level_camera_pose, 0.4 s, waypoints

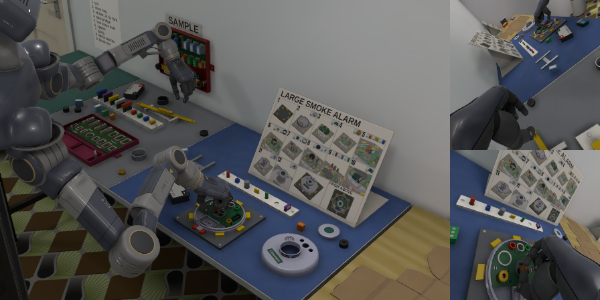R -30 1036 1337, 7 100 2, 96 -7 27, 1, tips 18 35 106, 19 57 108, 6 45 63, -10 43 56, -22 41 51. L -161 955 1879, 0 100 0, -70 0 72, 12, tips 15 -28 124, 15 -65 125, 7 -44 74, -10 -40 66, -21 -39 59. Base. Camera 1070, 0 53 85, 100 1 0
R493759584507600502596493527001t500500500i500500500m500500500r500500500l500500500 L460739720500600500430500572012t500500500i500500500m500500500r500500500l500500500 B500500500

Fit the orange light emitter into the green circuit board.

R492761584506600501596494527000t500506497i501495497r500499500 Li499500500m500500499
